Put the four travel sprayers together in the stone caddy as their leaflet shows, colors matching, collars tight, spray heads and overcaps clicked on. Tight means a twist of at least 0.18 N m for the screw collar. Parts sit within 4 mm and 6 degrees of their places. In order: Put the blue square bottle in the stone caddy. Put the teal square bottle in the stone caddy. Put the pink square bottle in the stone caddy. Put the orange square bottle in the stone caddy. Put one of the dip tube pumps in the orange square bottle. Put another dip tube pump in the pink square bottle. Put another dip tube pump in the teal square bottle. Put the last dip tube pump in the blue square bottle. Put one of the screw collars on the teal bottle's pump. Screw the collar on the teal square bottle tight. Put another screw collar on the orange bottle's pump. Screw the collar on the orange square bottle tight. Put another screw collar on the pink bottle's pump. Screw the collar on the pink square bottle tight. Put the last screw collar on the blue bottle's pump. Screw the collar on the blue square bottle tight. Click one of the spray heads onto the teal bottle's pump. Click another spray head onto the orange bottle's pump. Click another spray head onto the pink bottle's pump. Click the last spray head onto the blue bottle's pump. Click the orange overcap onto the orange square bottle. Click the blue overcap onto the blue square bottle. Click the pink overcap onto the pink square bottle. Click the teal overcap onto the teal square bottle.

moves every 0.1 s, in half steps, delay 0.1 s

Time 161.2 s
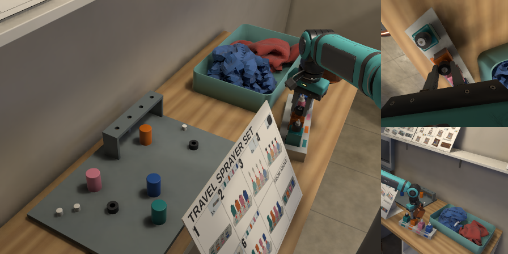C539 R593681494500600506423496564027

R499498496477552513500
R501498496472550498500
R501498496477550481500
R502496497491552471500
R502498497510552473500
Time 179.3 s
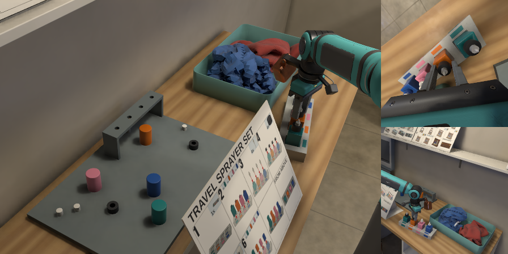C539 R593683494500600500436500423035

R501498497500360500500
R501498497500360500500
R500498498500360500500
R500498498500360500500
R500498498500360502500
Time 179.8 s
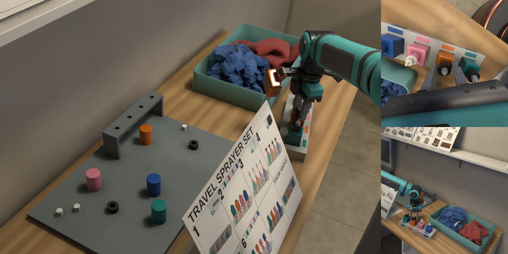C539 R593683494500600500532500405035

R501496498499360502500
R501496498500358500500
R500496497500380500500
R501498497500422500500
R499498498500484500487
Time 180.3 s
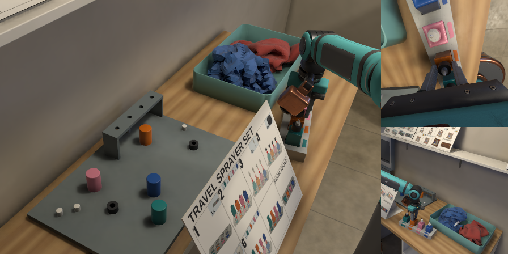C539 R593683494499600500596501472035

R500498498500552498500
R500498498500602498500
R501498497500630500500
R501498497500638500500
R500498497501640502500
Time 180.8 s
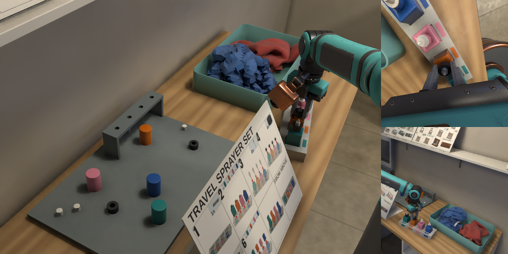C539 R593683494500600500572500431028

R500498497500640500500
R499498497500640500493
R499498498500642500500
R500498498500642500500
R500498498502642500500
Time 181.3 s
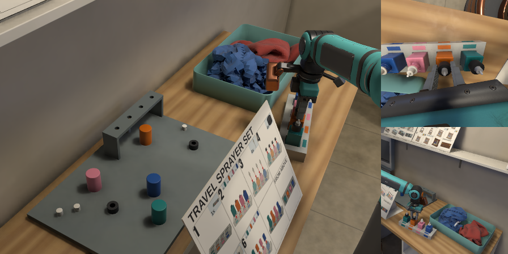C539 R593683494500600499479499402028

R499498498502640499500
R501498497502640499500
R500498497500640500500
R500498497500640500500
R499498497500640500500
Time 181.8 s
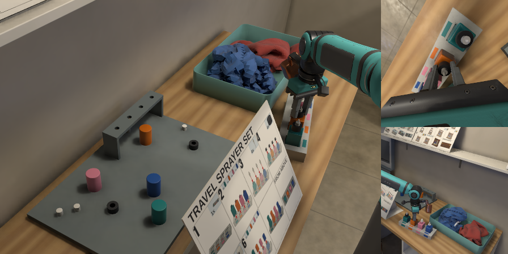C539 R593684494500600500406500467028

R499498498500640500500
R500498498500642500500
R500498498500642500500
R499498498500642500500
R499498498500640500500
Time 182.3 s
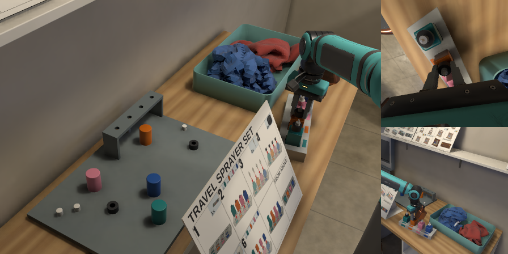C539 R593684494500600500423500563028

R500498497500640500500
R499498497500640500500
R499498497500640500500
R500498498500640500500
R500498498500642500500
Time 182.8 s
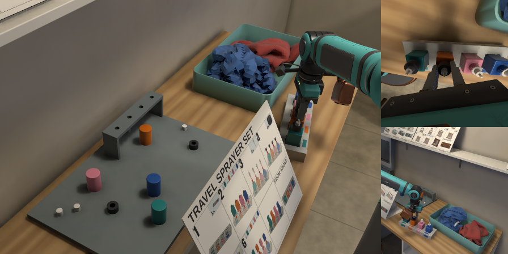C539 R593684494500600500513500599028

R500498498500642500500
R499498498500642500500
R499498498500638500500
R500498497500604500500
hold
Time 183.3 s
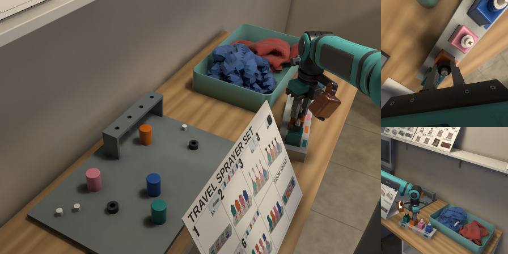C539 R593684494501600500591500542028

R501498498501522503500
hold
hold
R501498498500502500500
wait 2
R501498498500460500510
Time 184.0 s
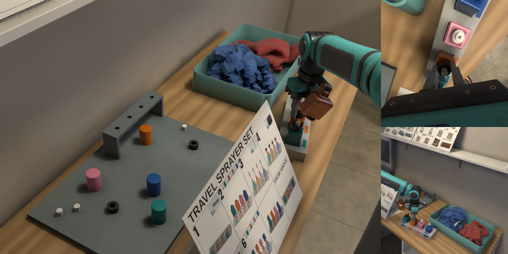C539 R593684494500600500596500526028

R501498498500420500506
R501496498500388500500
R499496497500378500500
R500496497500376500500
R500498497500374500500
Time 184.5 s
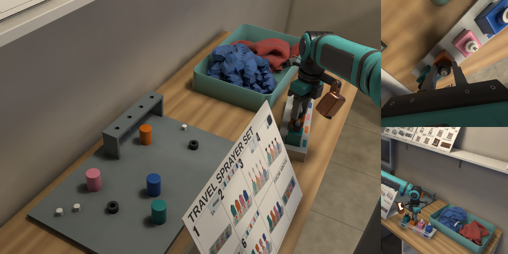C539 R593684494500600500570500572034

R501498497501374502500
R500498496503374501500
R499498496502374500500
R500496496502380500500
R500496498500414500500
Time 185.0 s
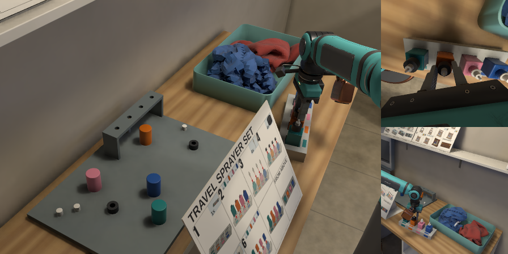C539 R593684494500600500486500599034

R501498498500462500488
R501498498500528500500
R501498498500582500500
R501498498500618500500
R501498498500632500492
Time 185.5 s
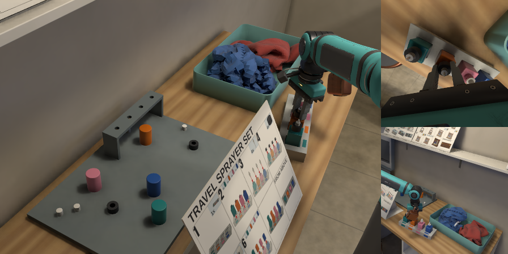C539 R593684494500600499468500595028

R500498498500636498500
R500498498500636500500
R500498498500638500504
R499498498500634500500
R500498497500610500500
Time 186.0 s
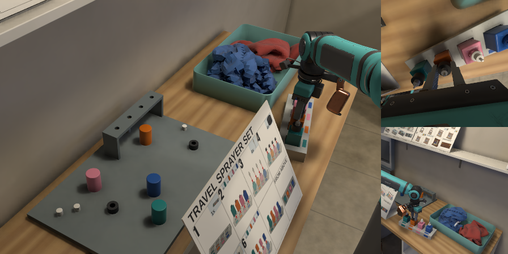C539 R593684494500600500559500581029

R500498497500584500500
R499498497500556500500
R499498497500538500500
R501498498500524500500
R501498498500518500500
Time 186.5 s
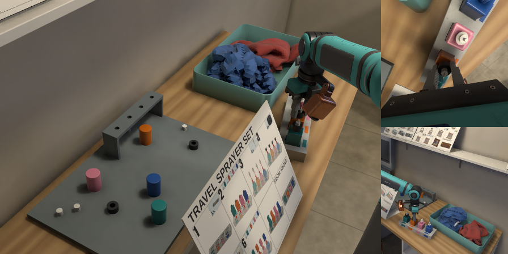C539 R593684494500600500594500534028

R501498496500514500500
hold
hold
hold
R501498496500502500512
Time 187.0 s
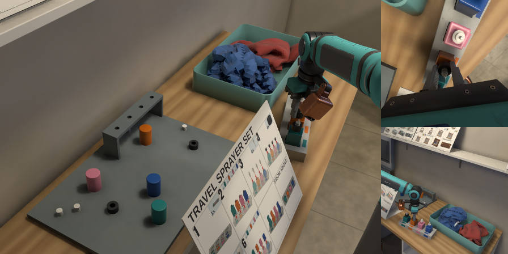C539 R593684494500600500596500527028

hold
hold
hold
R499492498
R499470498
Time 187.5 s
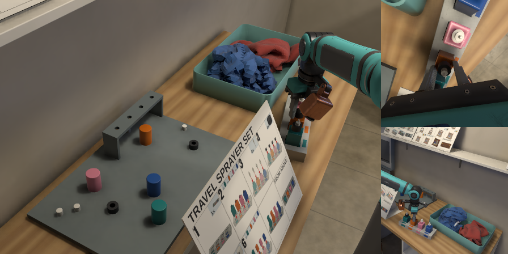C539 R593684494500600500597500526040

R495444497500498500500
R473424491500492500500
R444422483500482500500
R406454474500468500500
R378490467500456500500
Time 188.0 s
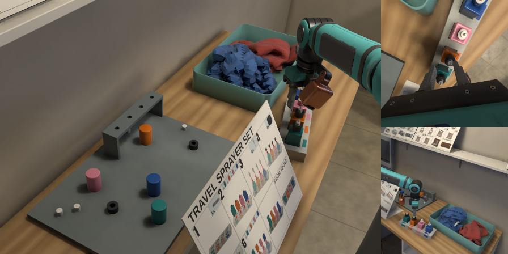C539 R588673493500600500595500531040

R360522462499446502500
R356536459499440502503
R357540458499436502500
R360542459500434500500
R359542460502432501500
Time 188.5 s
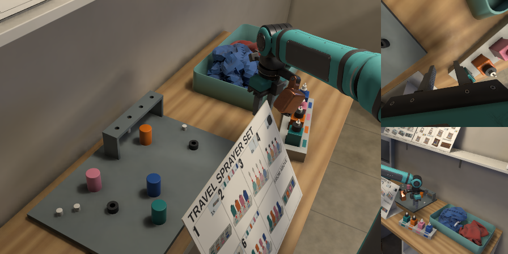C539 R559677485501600500575500566043

R358542461500434503500
R357542459500436503500
R358542461500440503500
R365540462501446502500
R378538466501456502500
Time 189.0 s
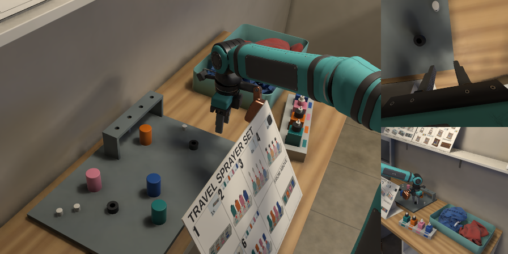C539 R530686478500600500538500592043

R402530472498468501500
R427522478499480502500
R457512486499488502500
R480504492500494502500
hold
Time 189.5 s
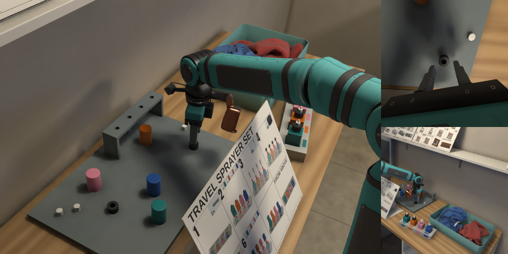C539 R512692473500600500520500598043

hold
hold
R502514500
R502530500
R502540500
R502538500
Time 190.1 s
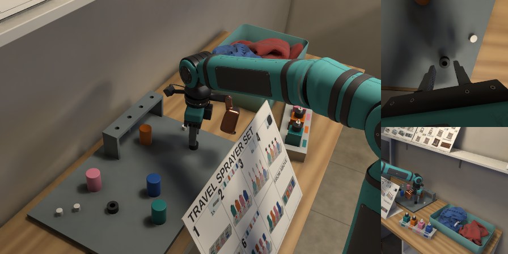C539 R512694473500600500519500598043

R502528498
R502520498
R500512498
R500508498
hold
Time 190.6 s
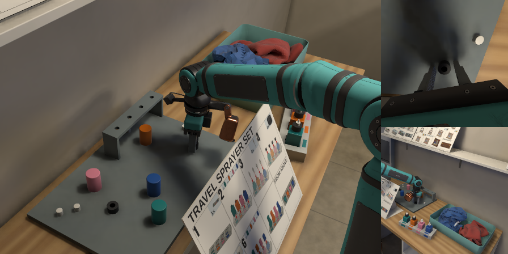C539 R512700473500600500519500598043

R502500498
R502498498500502500480
hold
hold
hold
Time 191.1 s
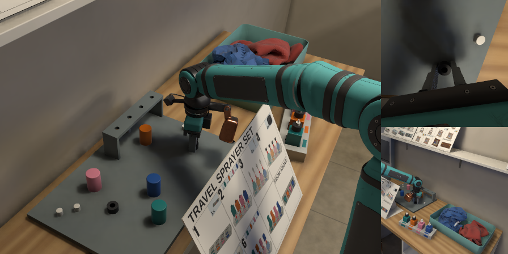C539 R512701473500600500520500598028

hold
R502498500500498500493
R502498500500498500504
hold
R500498498
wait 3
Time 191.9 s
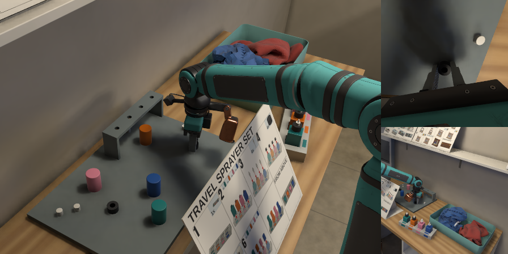C539 R512701473500600500519500598028

hold
R506474501500498500500
R515452505500494500500
R544432518500486500500
R575430531500478500500
R604438544500468500500
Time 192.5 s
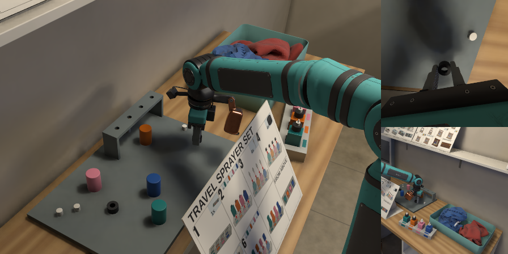C539 R516694475500600499514501599028

R621448550502462500500
R626454555502456500500
R629458554502452498500
R627460554502448498500
R628460554502446498500
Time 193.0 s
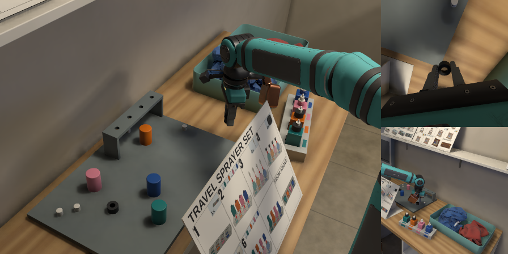C539 R541684486499600499485500599028

R628460554500446498500
R628460555501446498500
R629460554501448498500
R630460553501448498500
R630458554501452498500
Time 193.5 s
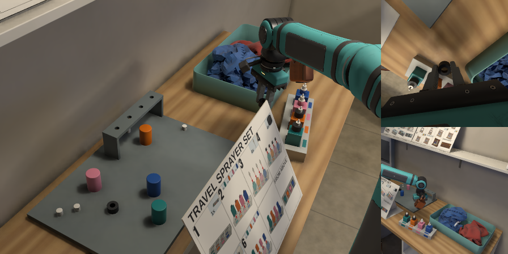C539 R567676497499600499449500586028

R628460553501454498500
R619462551501462498500
R609466545501468498500
R588472536501478499500
R566478526501486499500
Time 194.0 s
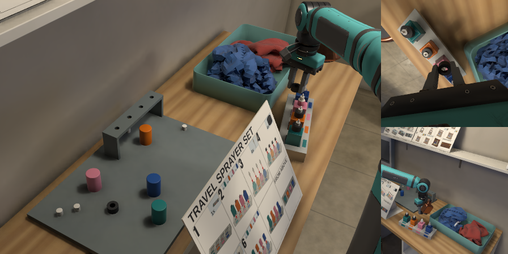C539 R592668508500600500426500567028

R537488515502492499500
hold
hold
R502496499500500500500
hold
hold
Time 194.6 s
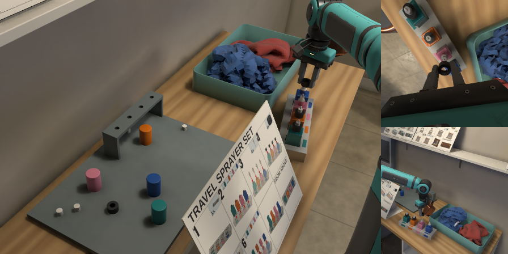C539 R598666511500600500423500563028

R500518497
R502538496
R502554496
R500554497
R499548496
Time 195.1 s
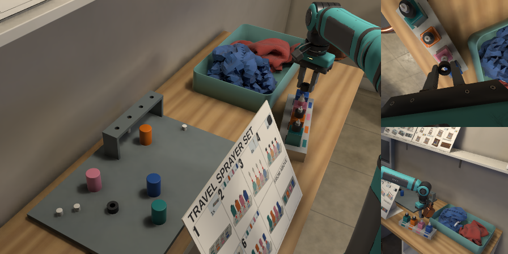C539 R599672511500600500423500564028

R500538497
R500526497
R500518497
hold
R500504497
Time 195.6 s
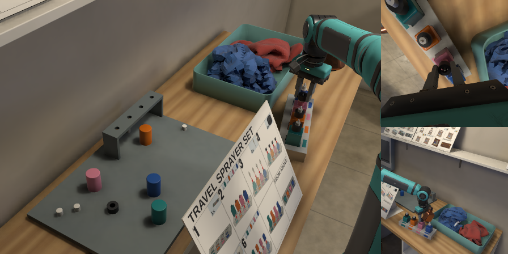C539 R599680511500600500423500564028

hold
R502498496
hold
hold
R500498497
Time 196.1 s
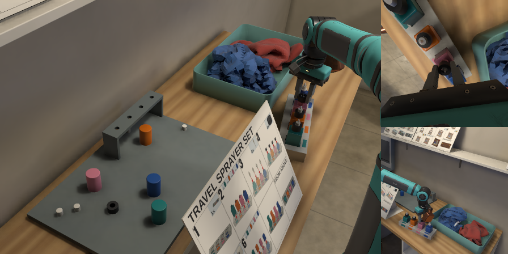C539 R599681511500600500423500564028

R499500498500502500500
R499500498505516503500
R499502498509534505500
R499502498503546513500
R499500499491550517500
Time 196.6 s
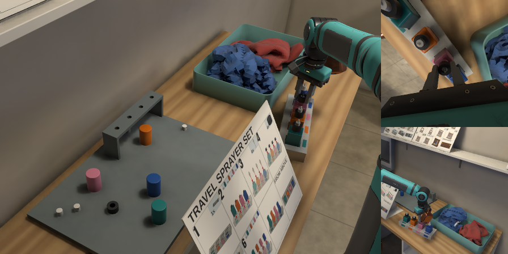C539 R598681511498600503430497572028

R500500497481552507500
R501500496473552491500
R501500496483552476500
R502498497500552469500
R502496496516552477500
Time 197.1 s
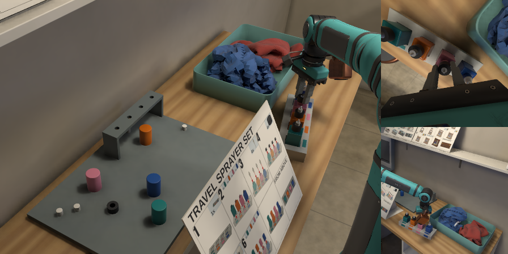C539 R598681511499600493461506592028

R503496497526552488500
R502496499525552507500
R500498500519552522500
R498498500504552524500
R498496500489552518500
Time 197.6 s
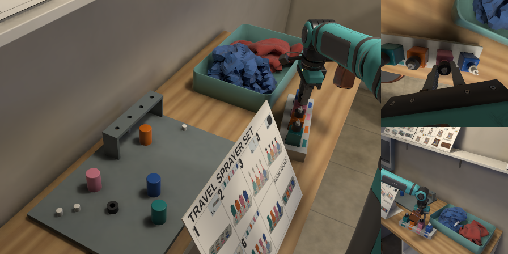C539 R599681511500600505499495600028

R498498500486556506500
R500498498490560495500
R499500496495568493500
R501500496498568494500
R500500496499552498500
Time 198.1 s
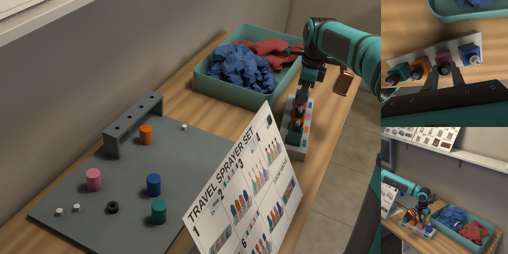C539 R598681511499600500541500591028

hold
hold
hold
hold
R501500497498542501500
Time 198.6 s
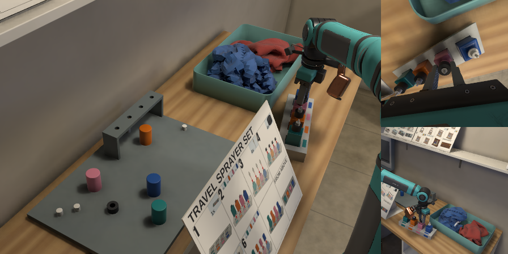C539 R598682511500600500556500583028

R501500497500584500500
R500500497500616500500
R500500497499620499500
R501500498499588502500
R501500498499542502510
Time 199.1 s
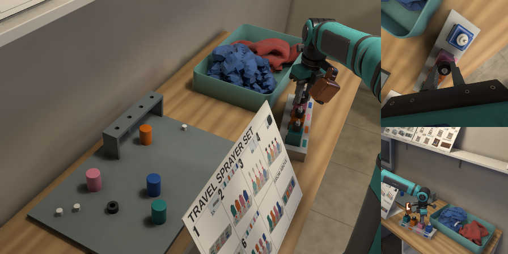C539 R598682511500600500594500535028

R501500498499472502507
R500498498500416500500
R501496496500378500500
R500496496500364500500
R500496497500360500500
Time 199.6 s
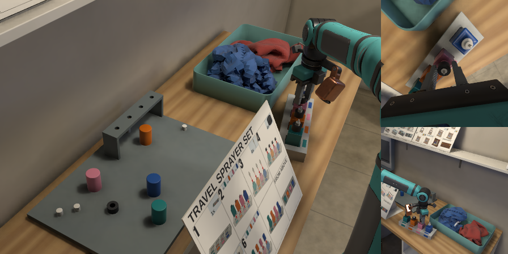C539 R599682511500600500576500565035

R499498499500360500500
R499498498502360499500
R501498497502360499500
R501496496502358500500
R500496496500358500500
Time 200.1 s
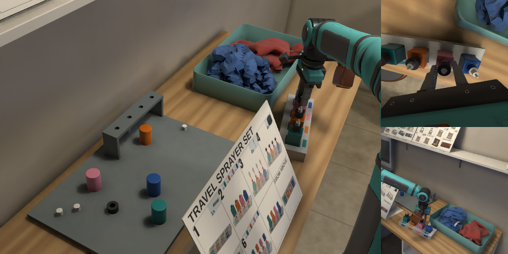C539 R599682511500600500484500599035

R501496498500358500500
R499498497500360500500
R500498497502360501500
R500498497501360502500
R501496497501360502500
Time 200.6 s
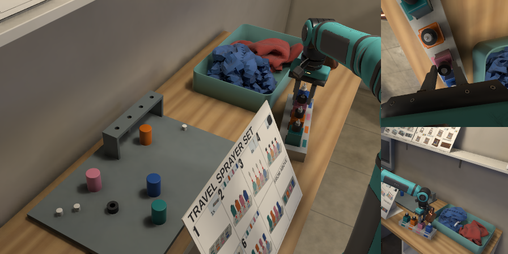C539 R598682511500600500407500538035

R501496498501360502500
R500498498500360500500
R500498498500360500500
R501498498500360500500
R501496498502358501500
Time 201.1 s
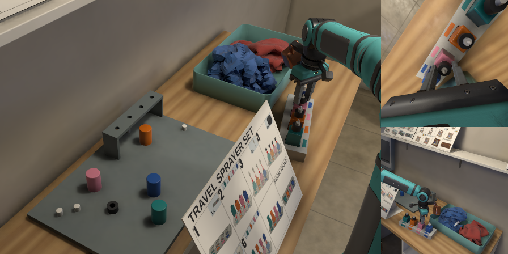C539 R598682511500600500419500441035

R500496497501358501500
R500496497501360502500
R501498497500360500500
R502498498500360500500
R500498498500360500500
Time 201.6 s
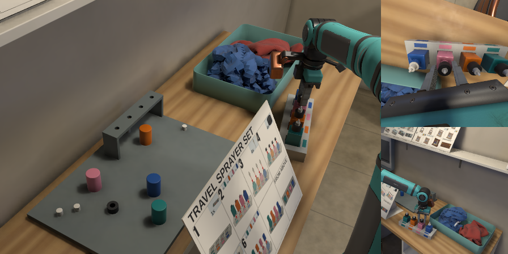C539 R599682511500600500508500400035

R500496498500360500500
R499496497500360500500
R499498497500358500500
R500498497500380500500
R501498497499422498500
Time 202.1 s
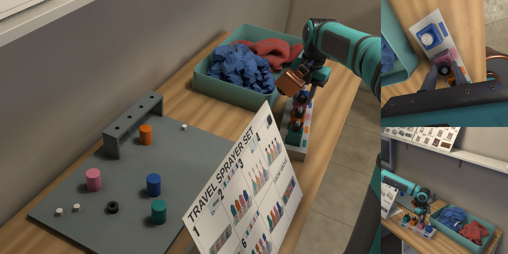C539 R598682511499600500589501454035

R501498497499484498487
R499498498500552500500
R499498498500602500500
R501498497500630500500
R501498497500640500500
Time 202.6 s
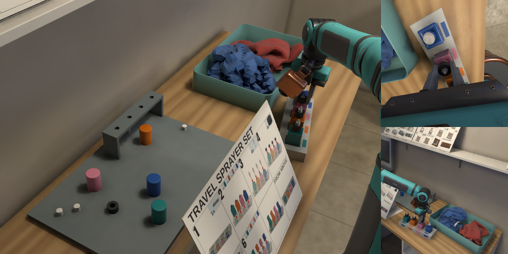C539 R599682511500600500582500443027

R500498497500642500494
R500498497500642500500
R501498498500640500500
R500498498502640500500
R500498498502640500500
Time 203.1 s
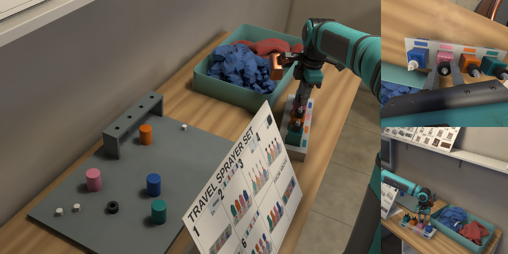C539 R599682511500600499495499400027

R500498498502640498500
R501498497501640497500
R501498497502640499500
R500498497501642499500
R501498498501642498500
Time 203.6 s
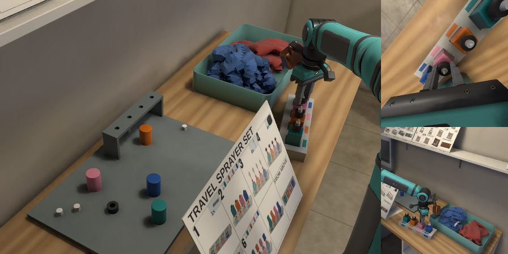C539 R598682511499600500412499452027

R501498498501642498500
R500498498500640498500
R502498498500640498500
R502498498500640498500
R501498497499640498500
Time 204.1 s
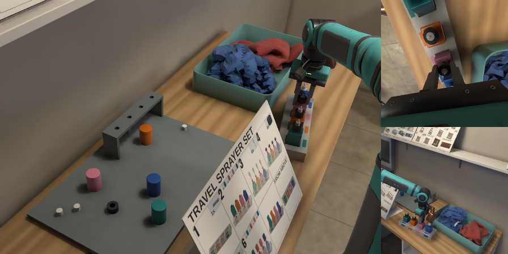C539 R598682511499600500413499550027

R500498497499640498500
R500498497499640499500
R501498498498642499500
R501498496498642499500
R501498496498642500500
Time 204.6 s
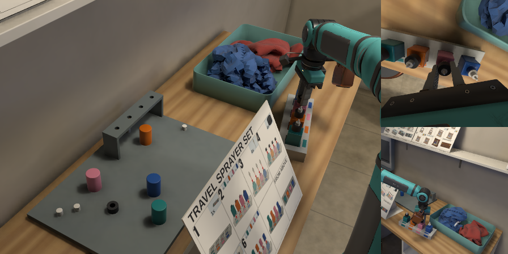C539 R598683511500600500497500600027

R500498496500640500500
R499498498500640500500
R501498497500640500500
R500498497498638501500
R500498497499604502500
